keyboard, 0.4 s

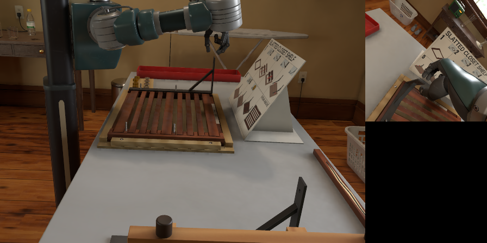R 134 250 1377, -13 99 -2, 99 13 6, 25, tips 15 27 124, 24 67 125, 6 67 125, -10 41 65, -21 40 59. Base. Camera 464, 2 38 93, 100 -5 0

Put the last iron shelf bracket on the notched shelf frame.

> r8 little 0 -1 1
